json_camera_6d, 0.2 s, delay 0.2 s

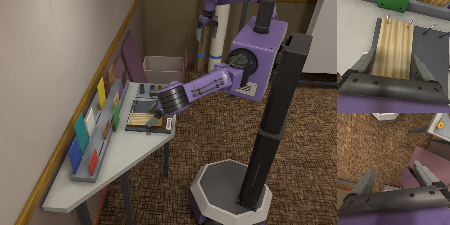R 218 -440 1639, -3 78 62, -91 24 -34, 94. L -91 24 1393, -62 58 53, 8 -62 78, 88. Base. Camera 935, 2 -78 -63
{"right": {"position": [0.218, -0.440, 1.639], "rotation": [0.421, 0.574, -0.702, -0.907, 0.244, -0.344], "gripper": 0.094}, "left": {"position": [-0.091, 0.024, 1.393], "rotation": [-0.783, -0.521, -0.340, 0.078, -0.623, 0.778], "gripper": 0.088}, "base": [0.000, 0.000, 0.000]}

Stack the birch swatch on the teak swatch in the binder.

{"right": {"position": [0.218, -0.440, 1.639], "rotation": [0.421, 0.574, -0.702, -0.907, 0.244, -0.344], "gripper": 0.094}, "left": {"position": [-0.090, 0.031, 1.398], "rotation": [-0.783, -0.521, -0.340, 0.077, -0.624, 0.777], "gripper": 0.080}, "base": [0.000, 0.000, 0.001]}
